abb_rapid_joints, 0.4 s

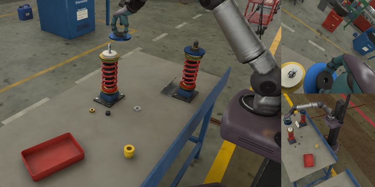R joints -7 45 -28 59 29 44 -15, 754 -72 1090, 0 0 -100, 99 -12 0, 43, tips 14 17 125, 24 74 126, 6 75 126, -10 43 56, -22 41 51. Torso joints 695. Base. Camera 65 869 1502, 42 -72 -55, -84 -54 7
MoveAbsJ [-6.9,45.3,-28.4,58.6,29.3,43.8,-15.2], vmax, fine, tool0;
g_MoveTo 43.1;
Set_thumb [13.9,16.6,124.5];
Set_index [23.7,74.5,125.8];
Set_middle [5.7,75.0,125.5];
Set_ring [-10.1,43.1,55.8];
Set_little [-21.8,41.4,50.7];
Set_torso [695.1];
Set_base [0.0,0.0,0.0];

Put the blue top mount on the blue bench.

MoveAbsJ [1.8,51.0,-27.3,58.4,32.2,38.5,-17.0], vmax, fine, tool0;
g_MoveTo 28.3;
Set_thumb [16.8,49.3,115.6];
Set_index [21.8,57.8,122.3];
Set_middle [5.6,58.6,120.4];
Set_ring [-10.2,43.4,55.7];
Set_little [-21.3,41.3,51.3];
Set_base [-0.1,0.1,0.0];
